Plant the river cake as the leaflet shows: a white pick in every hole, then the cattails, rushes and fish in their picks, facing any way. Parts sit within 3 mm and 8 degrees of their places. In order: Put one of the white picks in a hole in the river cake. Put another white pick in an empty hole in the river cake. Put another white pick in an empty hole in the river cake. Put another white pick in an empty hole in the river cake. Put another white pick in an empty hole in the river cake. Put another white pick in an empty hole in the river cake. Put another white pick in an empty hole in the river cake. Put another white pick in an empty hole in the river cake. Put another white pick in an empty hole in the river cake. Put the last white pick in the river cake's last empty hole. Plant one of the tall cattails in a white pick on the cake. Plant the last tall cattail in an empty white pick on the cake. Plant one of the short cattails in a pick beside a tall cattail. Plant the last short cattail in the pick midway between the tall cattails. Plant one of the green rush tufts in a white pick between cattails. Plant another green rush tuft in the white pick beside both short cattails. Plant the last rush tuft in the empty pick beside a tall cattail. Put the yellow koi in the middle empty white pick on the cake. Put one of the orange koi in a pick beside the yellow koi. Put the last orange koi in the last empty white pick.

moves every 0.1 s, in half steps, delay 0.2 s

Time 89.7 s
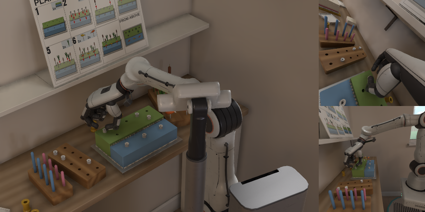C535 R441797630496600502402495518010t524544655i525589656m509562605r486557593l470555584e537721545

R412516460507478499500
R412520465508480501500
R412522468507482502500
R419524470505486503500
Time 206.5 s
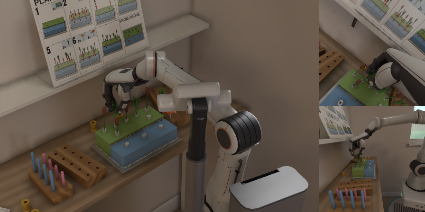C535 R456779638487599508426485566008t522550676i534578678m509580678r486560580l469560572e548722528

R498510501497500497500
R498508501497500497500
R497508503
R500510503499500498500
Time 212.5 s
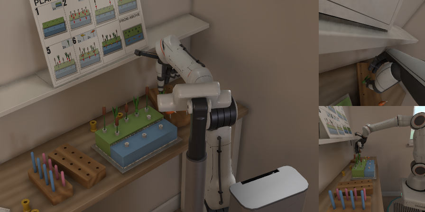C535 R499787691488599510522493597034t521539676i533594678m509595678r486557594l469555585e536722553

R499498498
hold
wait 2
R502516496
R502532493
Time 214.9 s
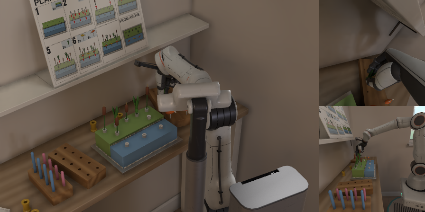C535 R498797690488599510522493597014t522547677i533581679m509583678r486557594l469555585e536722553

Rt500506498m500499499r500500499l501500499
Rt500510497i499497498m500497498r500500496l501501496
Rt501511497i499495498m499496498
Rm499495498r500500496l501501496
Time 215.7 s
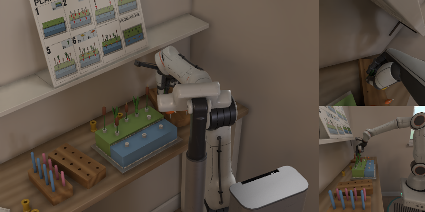C535 R498797690488599510522493597008t522551676i534578678m508581677r486557588l470557579e536722553

R502464499r500501496l500501497
R502454499
R502452487500504500500r500501497l500501497
R504458468500510500500
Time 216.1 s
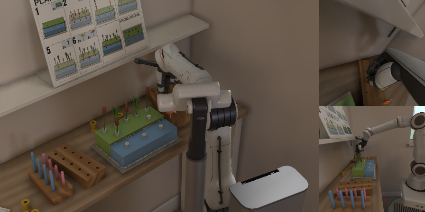C535 R498793690488599510522493597007t522551676i534578678m508581677r486558584l470558575e536722553

R505460451501518502500t500509497r499502498l500501498
R503462439501526502500
R499462438500530500500
R493464437500532500500i498494498r500502499
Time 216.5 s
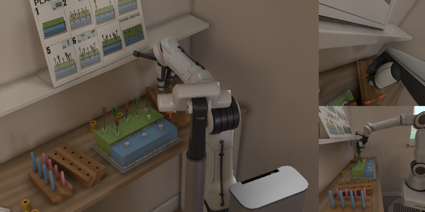C535 R499784684488599511529493595007t522551676i534578678m508581677r486559581l469559573e538721547

R487470440498532501500
R483474441498532501500
R479478442497532500500
R470480438497532500500
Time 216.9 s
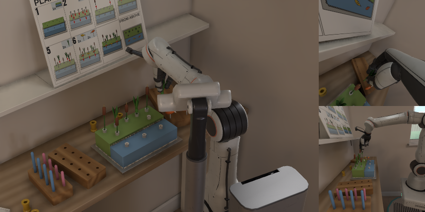C535 R498776671489598516551492586007t522551676i533577678m508581677r486561580l469560572e541721539

R464488444497528500500
R462496450497524500500
R466504461497518500500
R475508474497512500500
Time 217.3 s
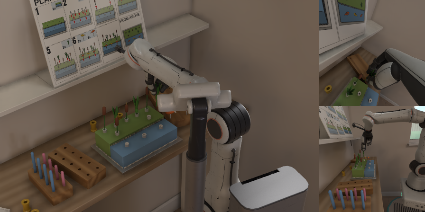C535 R492772658492598519570492571007t521551676i533577678m508581677r486561579l469560572e542721538

R486506483
R493504492
hold
hold
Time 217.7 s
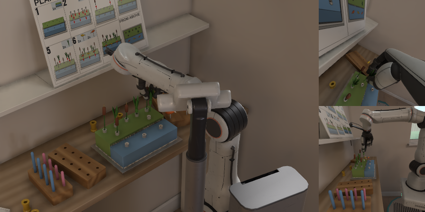C535 R487773652494598520577492564007t521551676i533577678m508581677r486561579l469560572e540721540

R503500500498500501500
hold
hold
R500500500499500498500
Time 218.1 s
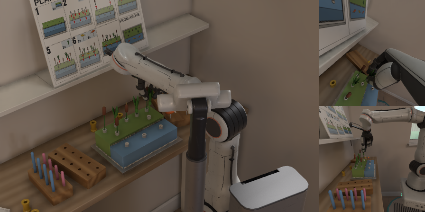C535 R486774652494598518576493564007t521551676i533577678m508581677r486561579l469560572e540721540

R499504498496500498500
R496510498494500500500
R496510498494500500500
R496508498496500498500
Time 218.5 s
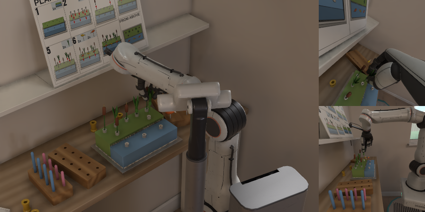C535 R486774651494598517576494564007t521551676i533577678m508581677r486561579l469560572e539721541

R500510500
R503510500
R504510499
R504510499
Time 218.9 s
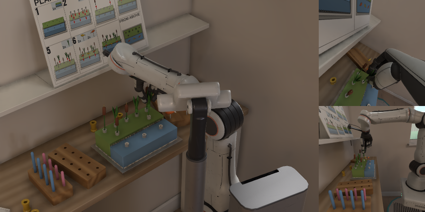C535 R485777651495599514576495564007t521551676i533577678m508581677r486561579l469560572e538721542

R503510500
R502510499501500502500
R502510499
R502510499501500502500
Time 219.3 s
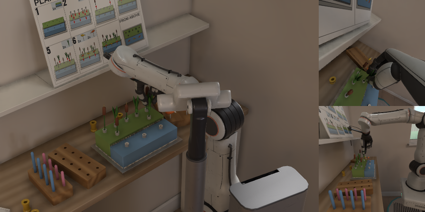C535 R486779651495599514576495564007t521551676i533577678m508581677r486561579l469560572e538721542

R500510500
R501510502
R501510502
R502510499
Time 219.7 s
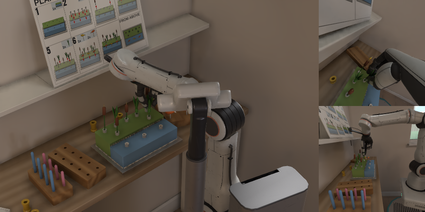C535 R486781651494599515576495564007t521551676i533577678m508581677r486561579l469560572e539721542

R502510499
R502508499
hold
hold
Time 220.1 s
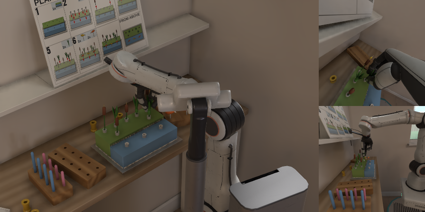C535 R485784651494599515576495564007t521551676i533577678m508581677r486561579l469560572e539721542

hold
Rt500506499i499496499m500497499
Rt500502500i500499500m500499500
Rt500499500i500501500m500501500
Ri500501500m500502500
Rt500498500i500502500m500502500
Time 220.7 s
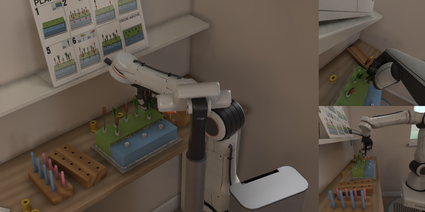C535 R485784651494599515576495564009t521549677i534578678m508581678r486561579l469560572e539721542

Rt500498500i500503500m500503500
Rt500494500i500510500m500506500r500499502l500499502
Rt500489500i500514500m500511500r500496505l500498505
Rt500492500r500497509l501496506
Rr500500506l501498507
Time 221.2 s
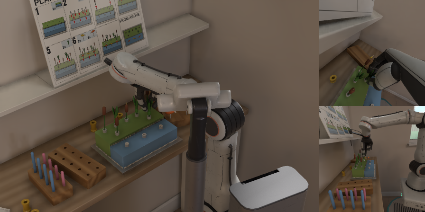C535 R485784651494599515576495564016t521546677i534583678m508585678r486561580l469559572e539721542

Rr500499504
Rr500500503l500501504
Rl500500502
Rr500500503l500500502
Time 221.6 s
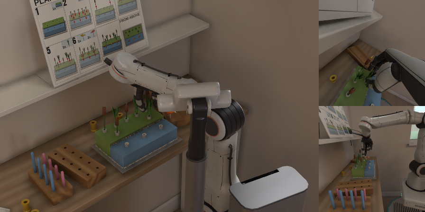C535 R485784651494599515576495564034t521539676i534594678m508594678r486558588l469556580e539721542

R501496502r500500503l501499502
hold
Rr500499502
R502498499l500500501
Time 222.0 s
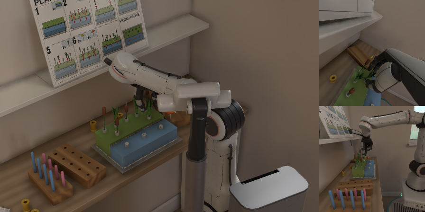C535 R485784651494599515576495564035t521538677i534594678m508594678r486558592l469556583e539721542

R502494499
R502488499
R502482499
R502474499
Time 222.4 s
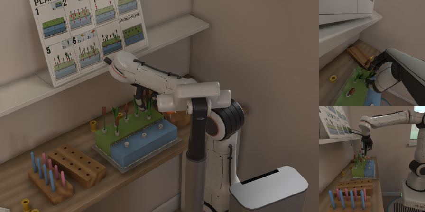C535 R485784652494599515576495564035t521538677i534594678m508594678r486557594l470556585e539721542

R504466499
R517458498499498498500
R534458500497494497500
R562470505495488491500
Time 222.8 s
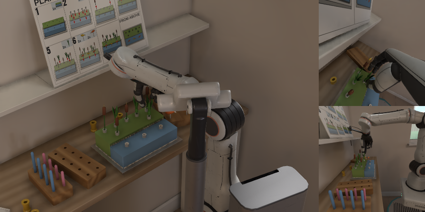C535 R486778651494599515576495564035t521538677i534594678m508594678r486557594l469556585e539721542

R584486512491480487500
R592500524490476485500
R586510532490474482500
R572524541489474481500
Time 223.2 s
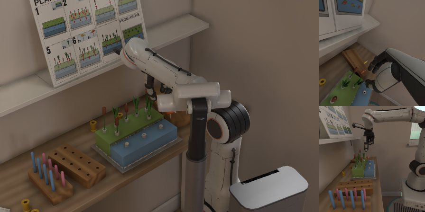C535 R498772652499599510570493572035t521538677i534594678m508594678r486557594l469556585e542721537

R563534551490474479500
R550544560491474481500
R536550566491474481500
R519558571493476482500
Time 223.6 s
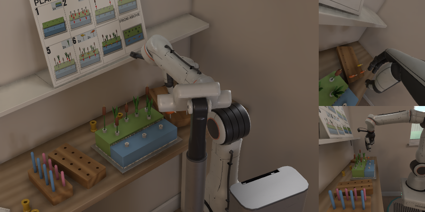C535 R515777661511599502553493585035t521538677i534594678m508594678r486557594l469556585e542721537

R507562573494478484500
R497556564496484490500
R491544548500490494500
R489532533
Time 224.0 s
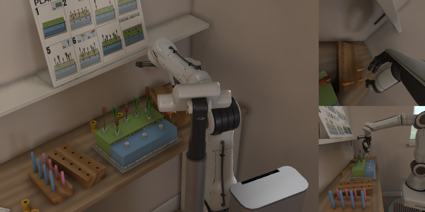C535 R521789676524597497536494593035t521538677i534594678m508594678r486557594l469556585e537722549

R489522520
R491510508
R496502501
hold
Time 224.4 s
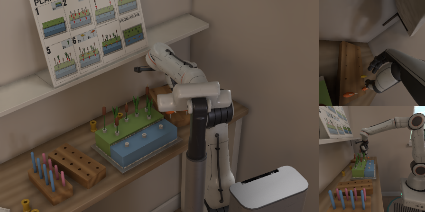C535 R519796684527596497531494595035t521538677i534594678m508594678r486557594l469556585e534723557

hold
R497510497
R496520495
R497524497
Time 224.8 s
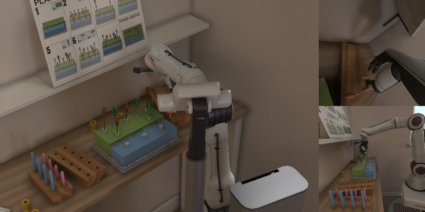C535 R518796685527596498531493595035t521538677i534594678m508594678r486557594l469556585e533723557

R500520497
R502520499
R502516499
hold
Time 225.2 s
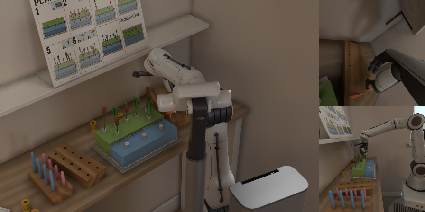C535 R518801684527596498531493595035t521538677i534594678m508594678r486557594l469556585e533723558

hold
R502498499
hold
Rt500503500i500496500m500497500
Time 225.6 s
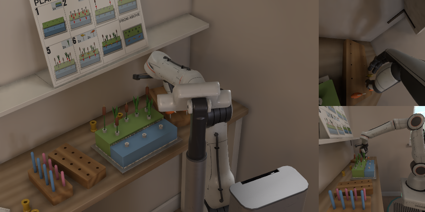C535 R518803684527596498531493595035t521538677i534594678m508594678r486557594l469556585e533723558

Rt500505500i500494500m500495500
Ri500494500
Rt500504500i500494500m501495500
Rt500504500i500494500m501495500
Rt500504500i500494499m500495500
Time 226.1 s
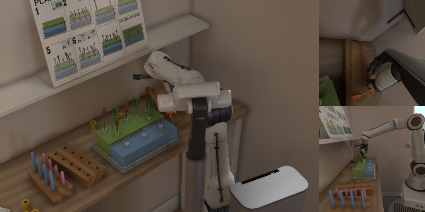C535 R518804684527596498531493595025t521543677i534588678m508590678r486557594l469556585e533723558

Rt500504500i500493499m500495500
Rt500504500i500494500m500495500
Rt500504500m500495500
Rt500504500i500495500m500499500
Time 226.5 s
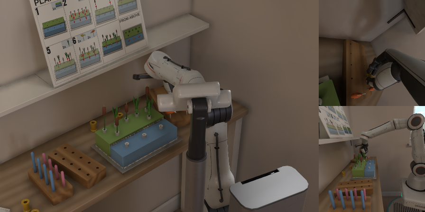C535 R518804684527596498531493595013t522548677i534580678m509583678r486557594l469556585e533723558

Rt500501499i500498499m500499499
Rt500505498i499497498m500497498r500501498l501500498
R502498499t501508497i499496498m499495497r500500496l501500496
R502486499t501510498m499494498r500500496
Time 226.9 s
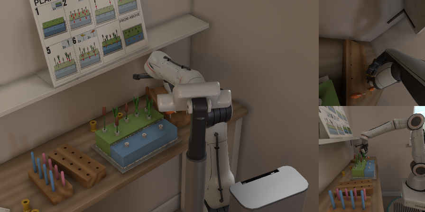C535 R518803684527596498531493595009t521549677i534577678m509582678r486557594l469556585e533723558

R500474497t501509498i499495499r500500496l501501496
R500472497501500502500m500496499r500500496l501501496
R503476495504500505500i498495498r500500496
R509472489512500511500r499501496l500501497
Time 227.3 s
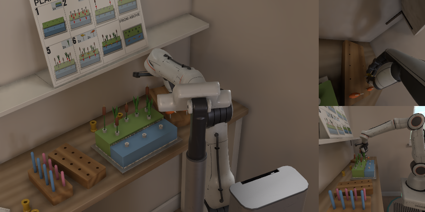C535 R518800684527596499531493595007t522551676i534577678m509581678r486557589l470556580e533723557

R511464482519500516500r499501496l500501497
R503454476515500511500
R489444469r500501496l500501497
R477438452500498500500
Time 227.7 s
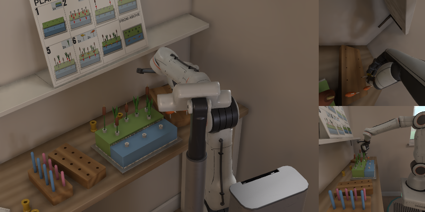C535 R519794682519598508532487594007t522551676i533578678m509581678r486557584l470558576e537722550

R471436430499494498500
R468444414496488495500t500508497r499502499l500501499
R461454406493482495500
R456466403490480495500
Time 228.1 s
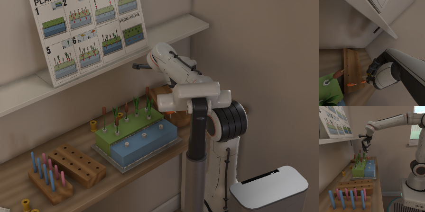C535 R514781670519598510529485594007t522551676i533578678m509581678r486558581l469559573e541721539

R452472402490478495500r500502499
R444484405492476494500
R439494408491476492500
R430508415489478494500
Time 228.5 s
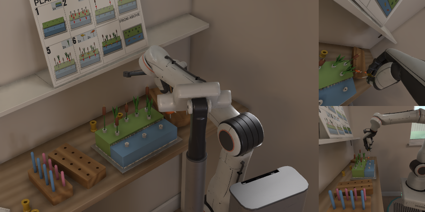C535 R504774649522597510514487598007t521551676i533577678m509581678r486560580l469560573e549723527

R426522427490480495500
R430532447492484497500
R443536467493488498500
R459532483
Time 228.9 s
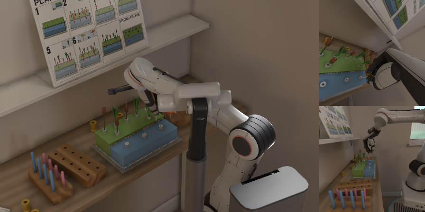C535 R490776632525596510497490599007t521551676i533577678m509581678r486561580l469560573e557724525

R474526491496496501500
R487514498
R496504498
hold
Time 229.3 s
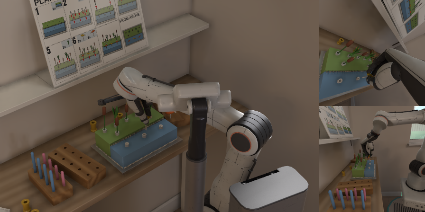C535 R482782628526596509493493599007t521551676i533577678m509581678r486561580l469560573e556723529

hold
R493510492503500497500
R488520486508500493500
R492524491
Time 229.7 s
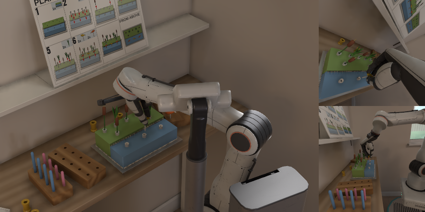C535 R481783628526596509493493599007t521551676i533577678m509581678r486561580l469560573e556723529

R501520502
R503524503499500498500
R500528500
R499528498
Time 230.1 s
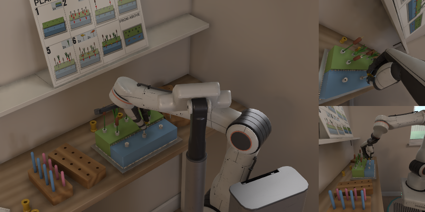C535 R480788627528595512492490599007t521551676i533577678m509581678r486561580l469560573e556723530

R502522499
R502512499
hold
R501500502
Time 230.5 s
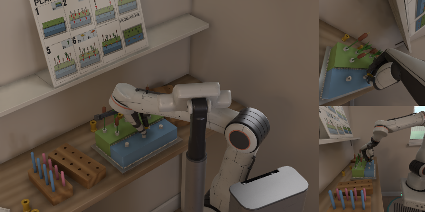C535 R480793627529595512492490599007t521551676i533577678m509581678r486561580l469560573e555723531

hold
Rt500506499i500496499
Rt500502500i500499500m500499500
R502498499t500499500i500501500m500501500
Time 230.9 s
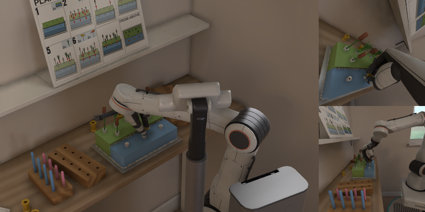C535 R480794627529595512492490599007t521551676i533577678m509581678r486561580l469560573e555723531

Ri499502500m500501500
Rt500498500i500502500m500502500
Rt500498500i500503500m500503500
Rt500494500i500507500m500507500r500499502l500499502
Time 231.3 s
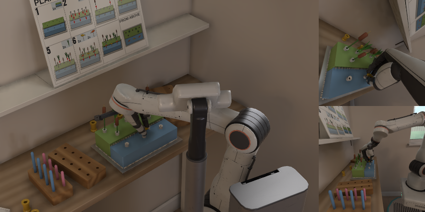C535 R480793627529595512492490599010t521549676i533579678m509582678r486561580l469560573e555723531

Rt500493500i500511500m500508500r500500505l500500504
Rt500495500r500498505l500498505
Rr500497509l501497508
Ri500502500
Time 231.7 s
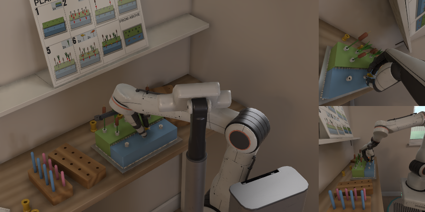C535 R480793627529595512492490599025t521543676i533588678m509590678r486560583l468559575e555723531

Rr500499507l501500503
Rr500500503l501500502
Rr500500503l501500502
R500498500
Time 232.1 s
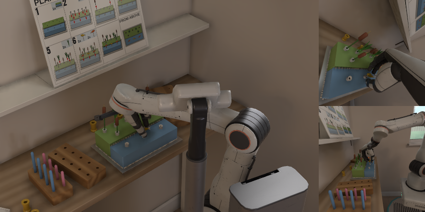C535 R480793627529595512492490599029t521542676i533591678m509591678r486557592l469557582e555723531

Rl500499501
R501498502l500499501
R503496500
R503494500
R500484500
R503474500
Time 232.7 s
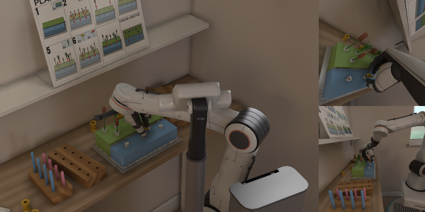C535 R480793627529595512492490599029t521541676i533591678m509591678r486557594l469555585e555723531

R517466501
R536462505500500503500
R563464512500500506500
R583472523498500507500
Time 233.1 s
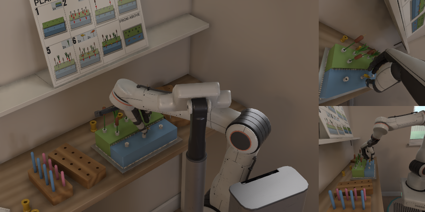C535 R481788627529595512492490599029t521541676i533591678m509591678r486557594l469555585e556723530

R585490543497500508500
R573506563499500508500
R557520581499500508500
R540530589499500508500
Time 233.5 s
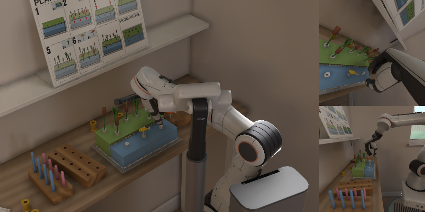C535 R496783632524597510492492599029t521541676i533591678m509591678r486557594l469555585e560726520

R526536591499502508500
R516538589502502509500
R510536579504500507500
R505532561504500505500
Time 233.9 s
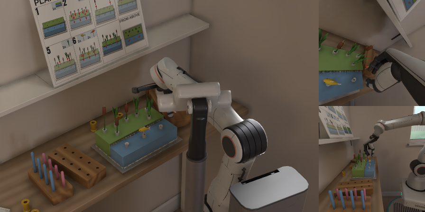C535 R505788651517598507493494600029t521542676i533591678m509591678r486557594l469555585e550723522

R504524544503500503500
R502516530
R502508514
hold
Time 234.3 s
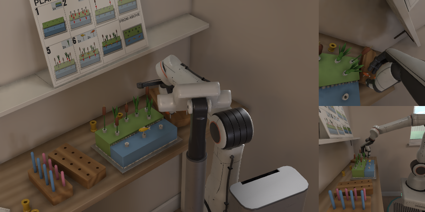C535 R506795665514599506493495600029t521542676i533592678m509591678r486557594l469555585e543721533

hold
hold
R493512501
R487522503503500500500
